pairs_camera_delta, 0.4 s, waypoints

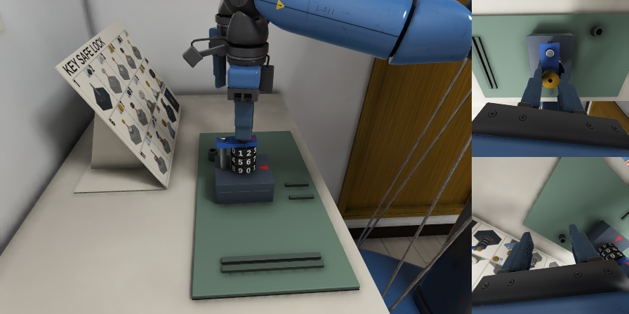R -10 -167 727, -1 83 56, 76 37 -54, 60. L 15 -54 575, -1 83 55, 12 -55 83, 28. Base. Camera 426, 1 -83 -55

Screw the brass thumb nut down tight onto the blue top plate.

R: position x=+0 y=+0 z=+0 | L: position x=+0 y=+1 z=+1 rotation rx=+0.0 ry=+2.0 rz=+1.3 grip=+11 | base forward=+0 left=+0 turn_left=+0.0
